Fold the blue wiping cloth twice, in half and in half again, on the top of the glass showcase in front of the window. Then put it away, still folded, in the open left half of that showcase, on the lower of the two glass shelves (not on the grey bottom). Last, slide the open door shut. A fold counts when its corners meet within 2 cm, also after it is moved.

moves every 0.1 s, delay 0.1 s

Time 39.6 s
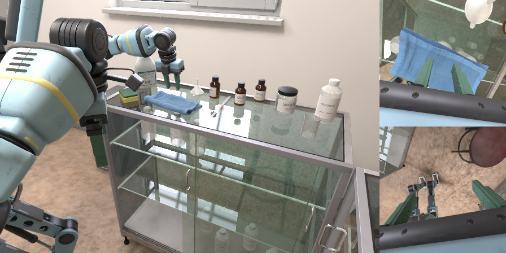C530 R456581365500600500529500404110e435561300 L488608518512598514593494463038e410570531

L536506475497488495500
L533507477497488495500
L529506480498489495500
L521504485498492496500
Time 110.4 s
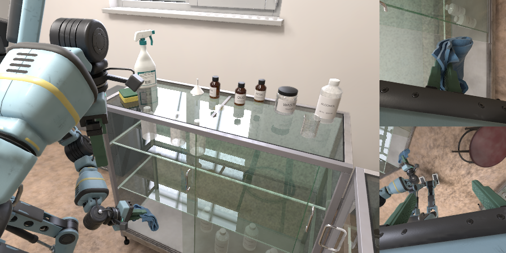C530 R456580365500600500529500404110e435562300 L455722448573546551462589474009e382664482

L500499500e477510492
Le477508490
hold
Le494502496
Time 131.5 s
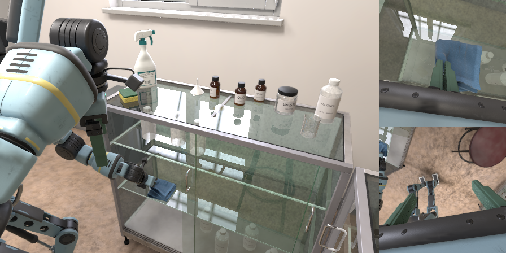C530 R456580365500600500529500404110e435562300 L455737513528576558591500458004e368668494

L501489506503494499500
L501490506503494499500
L501492505503495499500
L501495503
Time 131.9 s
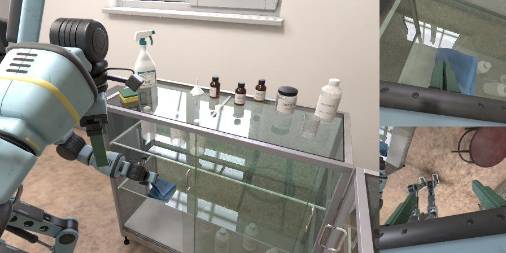C530 R456580365500600500529500404110e435562300 L455732516524573564594499466004e370668493

L500497502501499500500
hold
hold
hold
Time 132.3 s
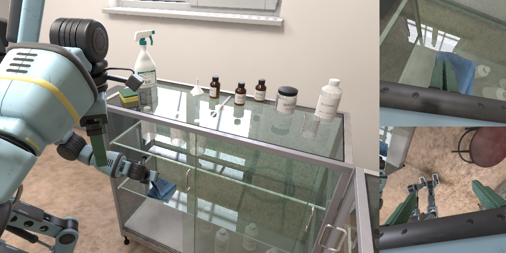C530 R456580365500600500529500404110e435562300 L456731516523572566594500467004e370668493

L499502498
L499503497499500500500
L498505494499502500500
L497506493499503501500
L496508492499503501500
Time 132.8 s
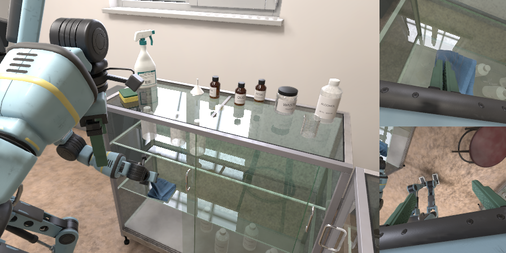C530 R456580365500600500529500404110e435562300 L455733514524572565594500465004e369668492

L497508492500503500500
L498509493500503499500
L499508494500503500500
L499506495501502500500
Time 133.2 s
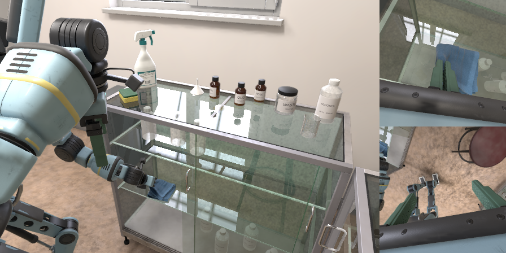C530 R456580365500600500529500404110e435562300 L454736511527573563592499461004e368668491

L499504497
L499502499500501500500
hold
L500500500
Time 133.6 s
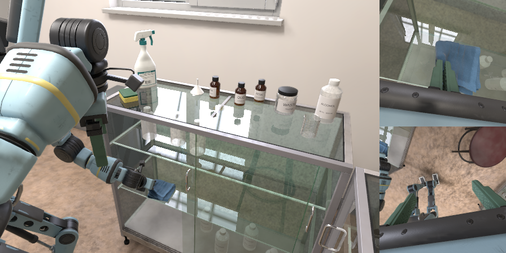C530 R456580365500600500529500404110e435562300 L453738510528572563591500459004e368669491

hold
hold
L500501499501499500500
L501503499
L501504498501499499500
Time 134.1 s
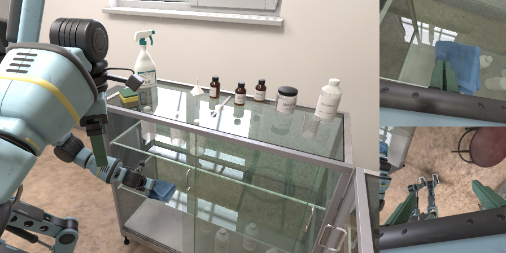C530 R456580365500600500529500404110e435562300 L453738510528572564592500460004e369668490

L501505498502498499500
L501506497503497499500
L501506497502498499500
L500505498501498499500
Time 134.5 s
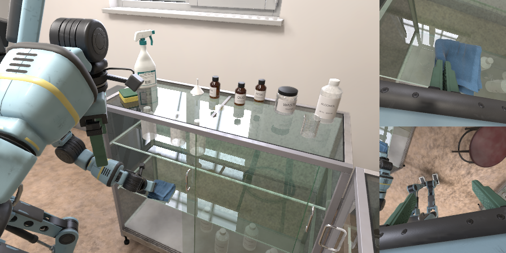C530 R456580365500600500529500404110e435562300 L454741509527569567593500463004e372668487

L500504499
hold
hold
hold
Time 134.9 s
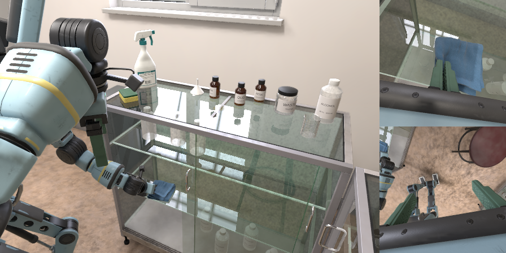C530 R456580365500600500529500404110e435562300 L454742508527568568593499464004e373667486

L500500501501500500524
hold
hold
hold
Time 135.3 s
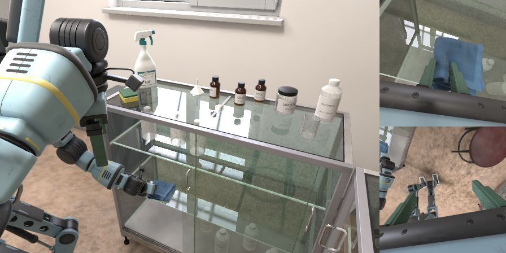C530 R456580365500600500529500404110e435562300 L454742509527568568593500464028e373667486

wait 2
L500498499
L499496498
L498491498
L498485496e492502506
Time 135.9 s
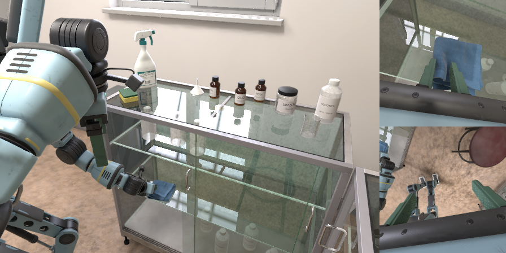C530 R456580365500600500529500404110e435562300 L454740508527568568593500464028e371668487

L498484493501502502512
L498486492504507506500
L499491491507512509500
L501496490510517512500
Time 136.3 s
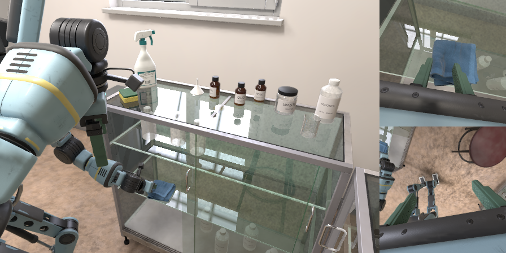C530 R456580365500600500529500404110e435562300 L453734505529566569589509455040e369669488

L502500489512520515500
L503501489513522516500
L503502489512522515500
L502502490512522515500
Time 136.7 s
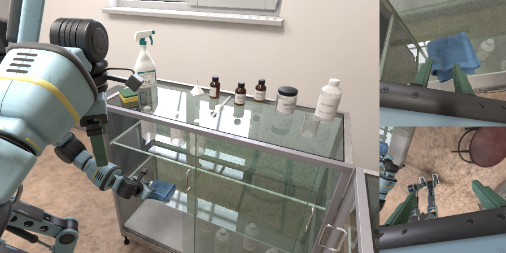C530 R456580365500600500529500404110e435562300 L454734500536561570565538434040e369668489

L502502490513522516500
L502502489513522516500
L502502489512521515500
L503501489512521515500
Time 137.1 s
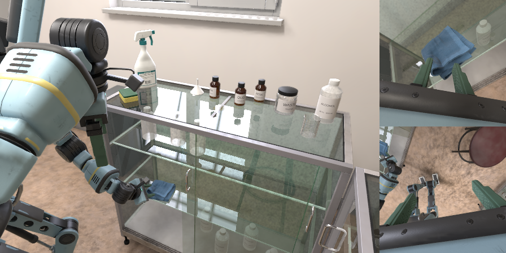C530 R456580365500600500529500404110e435562300 L455735495545557568529563428040e370668491

L503501489512522516500e503498509
L502502489512522516500e503497511
L501503489512522515500
L502502489512522515500
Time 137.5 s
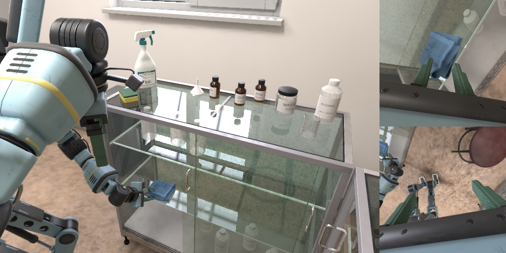C530 R456580365500600500529500404110e435562300 L456736490554557562489578438040e371667495

L503503490512520514500
L505506492510517512500
L508510495507513509500
L511512496504509504500
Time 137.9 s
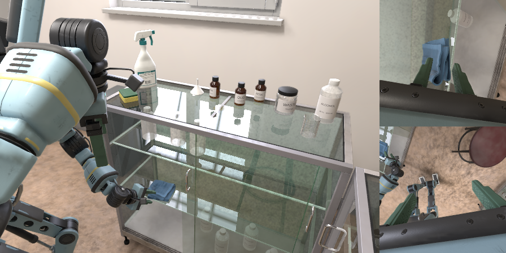C530 R456580365500600500529500404110e435562300 L459738487559558556460581458040e373666496

L510513498502505501500
L508510499501502500500
L505506500500501500500
hold
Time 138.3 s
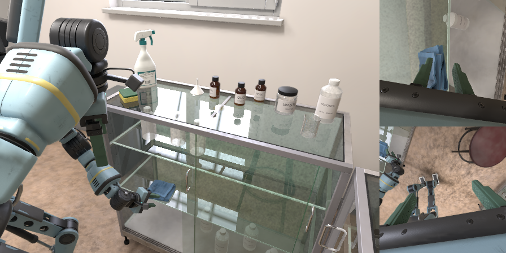C530 R456580365500600500529500404110e435562300 L462742486561558555457582461040e377665492

hold
hold
L503500503502500498500
L506501506504501496500
L510502508505501494500
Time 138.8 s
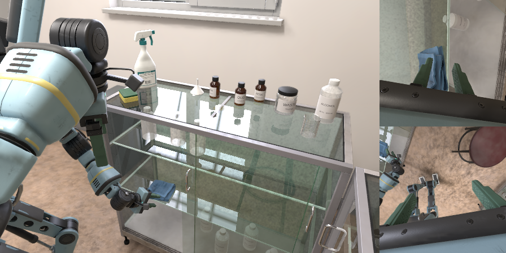C530 R456580365500600500529500404110e435562300 L463743487562555555459583463040e378665491

L511502510506501493500
L510501510504501495500
L508500509502500497500
L507500507
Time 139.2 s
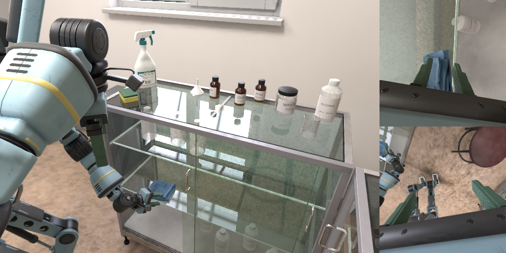C530 R456580365500600500529500404110e435562300 L467743492567546558465589470040e383663486

L505500506
L503499505
L502497503
L502494502
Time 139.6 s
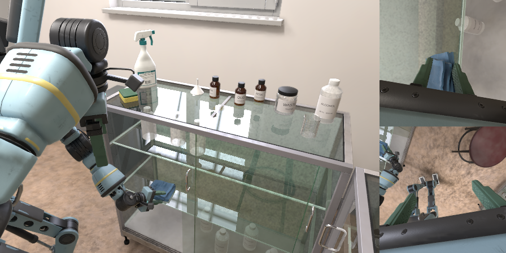C530 R456580365500600500529500404110e435562300 L469743494567545558466589470040e383663486

L501492502
L501493503
L502496505
L504498506
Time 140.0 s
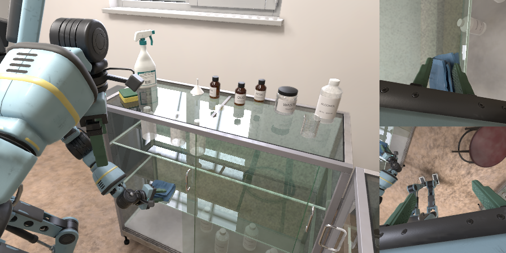C530 R456580365500600500529500404110e435562300 L470740495567545558466589470040e382663490

L504500507
L503501507
L502501505
L502500502
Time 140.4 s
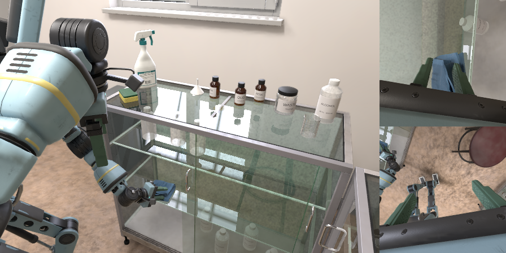C530 R456580365500600500529500404110e435562300 L471740498567545558466589470040e383663491

hold
L500500500
hold
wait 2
L499499500
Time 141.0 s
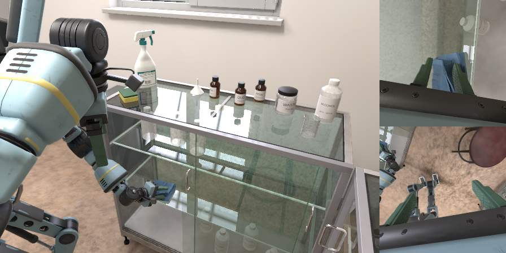C530 R456580365500600500529500404110e435562300 L472740498567545558466589470040e383663491

L499497499
L499496498
L499495498
L499495499
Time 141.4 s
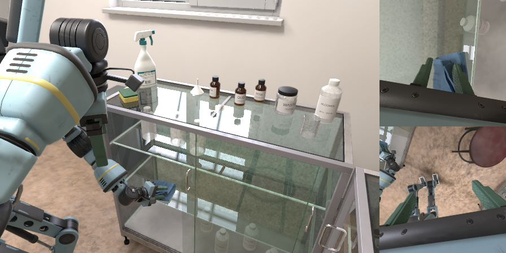C530 R456580365500600500529500404110e435562300 L471738498567545558466589470040e382663493

L499497499
hold
hold
hold
L500500500498499502500
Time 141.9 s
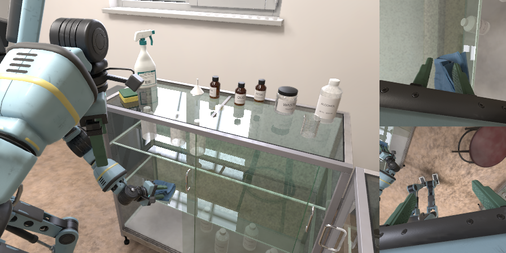C530 R456580365500600500529500404110e435562300 L471738497567545558466589470040e381663493

L501501501496497504500
L501501502494494505500
L502502502492492507500
L502502503491491508500
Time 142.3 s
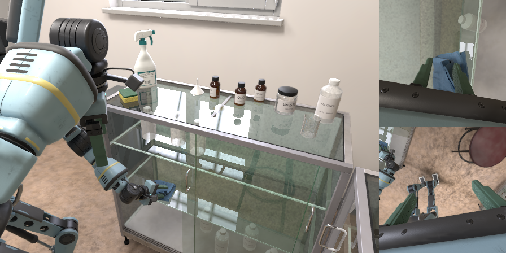C530 R456580365500600500529500404110e435562300 L471738498560554559463584461040e383662493

L502502503491491508500
L502503503491492508500
L502503503491492508500
L502502503491491507500
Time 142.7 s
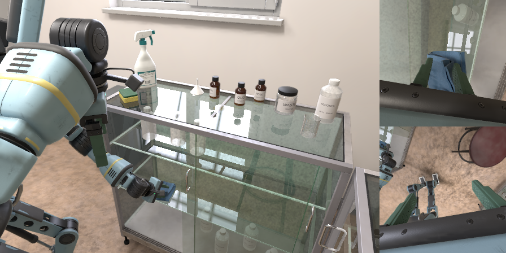C530 R456580365500600500529500404110e435562300 L472739499545568557459573445040e387660492

L501502502491492507492
L500502500493494506500
L499502499497496503487
L498503497499499501500
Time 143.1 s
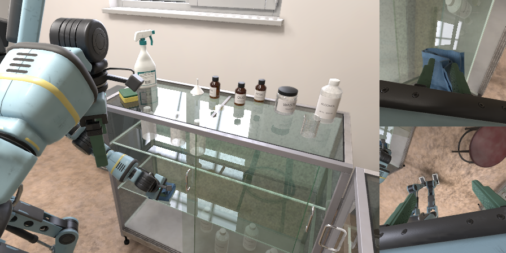C530 R456580365500600500529500404110e435562300 L472740500533578553459562433025e391658491

L497503496499500500490
L497502495500500500500
L497502495500500500495
L498502496500500500495
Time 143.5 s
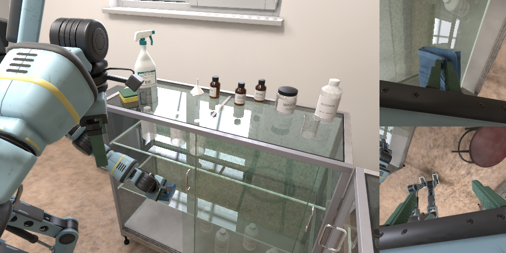C530 R456580365500600500529500404110e435562300 L471741498532579552460561432004e390659490

L498502497
Le502499502
hold
L500500501500500500490
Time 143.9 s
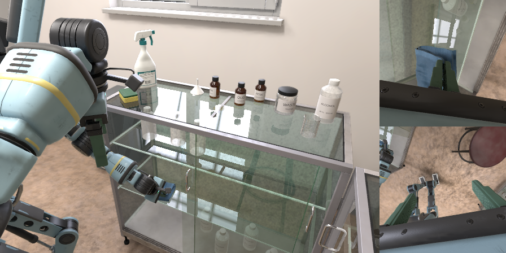C530 R456581365500600500529500404110e435562300 L471742497532579553460562432004e390659490

hold
L500500500
hold
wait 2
L501498500501500500500
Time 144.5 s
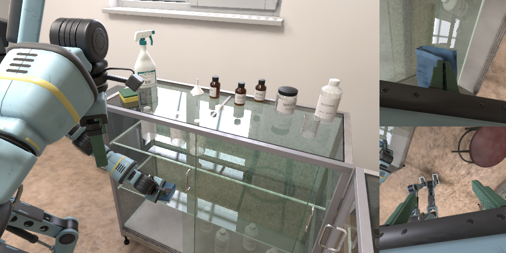C530 R456580365500600500529500404110e435562300 L471742497532579553460562432003e390659490

L502497500503501499500
L503495500505502497500
L504494501506503496500
L506495501506505495500
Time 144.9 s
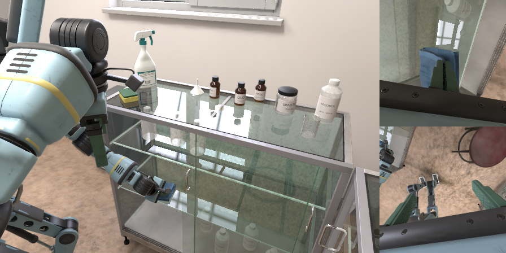C530 R456580365500600500529500404110e435562300 L472740497536574557460567438003e390659490

L507496500507506495500
L508498499507506495500
L509499498506506495500
L507500499505506496500
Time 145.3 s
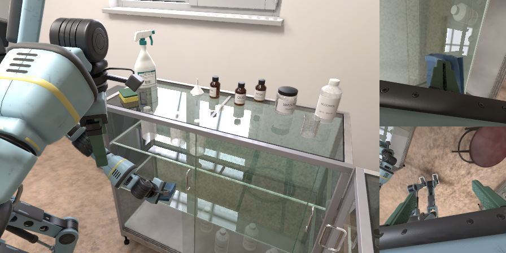C530 R456580365500600500529500404110e435562300 L475739497547565560461576448003e391659488

L504500500504504497500
L502500500502502499500
L501499499
hold
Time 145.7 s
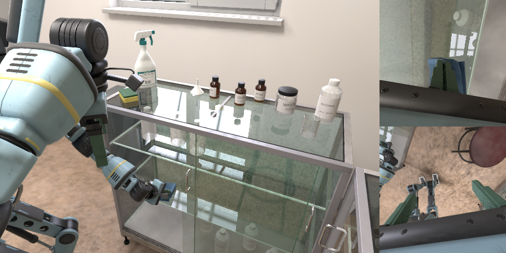C530 R456580365500600500529500404110e435562300 L477739497550562560460579452003e391659487

hold
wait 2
L500502500500501500500
L500504500500502500500
L500506500500503500500
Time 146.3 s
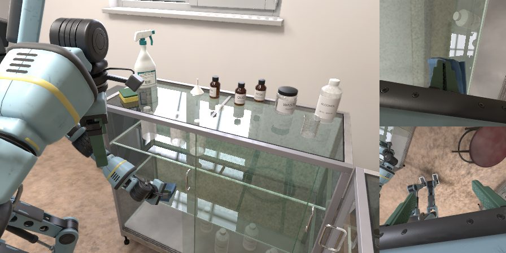C530 R456580365500600500529500404110e435562300 L477739497551562560460578452003e391659487

L500508500499504501500
L500509499499505501500
L500508500499504501527
L501505500499503501500
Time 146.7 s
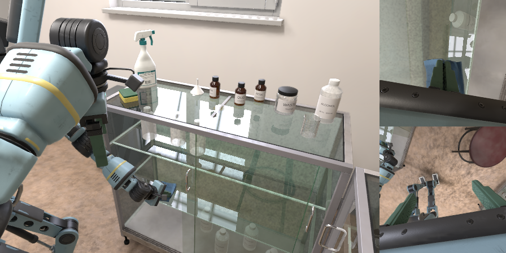C530 R456580365500600500529500404110e435562300 L476743497554563556456577454007e391659487

L502501501
L502498503
L502496503
L500496500
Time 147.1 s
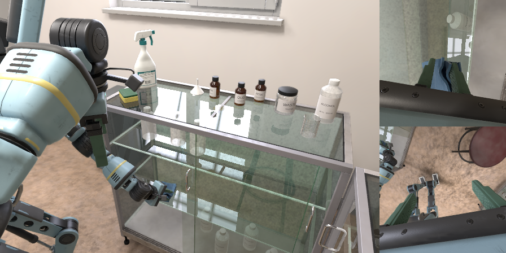C530 R456580365500600500529500404110e435562300 L477743497554564554455577454030e391659488

L497497495
L493499492
L490500490500500500514
L488499487
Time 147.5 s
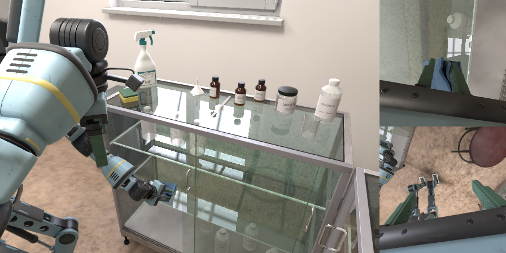C530 R456580365500600500529500404110e435562300 L475742495554564554455577454030e388660489

L486497486500499500500
L481494483500496501500
L477490481500494501500
L474488479499494500500
